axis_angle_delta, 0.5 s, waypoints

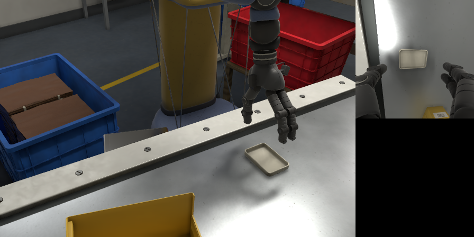R 806 -286 113, 27 -2 -96, 96 3 27, 138, tips 0 -81 176, 15 80 178, -15 79 178. Camera 1415 -877 711, -72 38 -58, 46 89 0

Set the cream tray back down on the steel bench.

position: -1.2 0.1 2.3; rotation: -0.05 -1.00 0.00 4.6; gripper: 13.8; thumb: 0.0 -0.1 0.0; index: 0.0 0.0 0.0; middle: 0.0 0.0 0.0
